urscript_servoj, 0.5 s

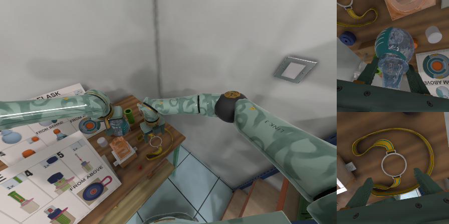R joints 85 2 -104 70 -121 87 17, 486 25 871, 0 1 -100, 46 -89 -1, 88. L joints 96 44 -104 110 81 -82 102, 536 205 969, 45 4 -89, -8 100 0, 59. Torso joints 353. Base. Camera 142 -10 1392, 70 -8 -71, -12 -99 0
servoj([1.4864, 0.0345, -1.8100, 1.2177, -2.1100, 1.5114, 0.3046]) # right
rq_move(51) # right
servoj([1.6778, 0.7756, -1.8212, 1.9168, 1.4181, -1.4338, 1.7820]) # left
rq_move(119) # left
set_torso([0.353])
set_base([0.000, 0.000, 0.0000])

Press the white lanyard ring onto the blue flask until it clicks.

servoj([1.4474, 0.0155, -1.8186, 1.1551, -2.1133, 1.4798, 0.2850]) # right
rq_move(137) # left
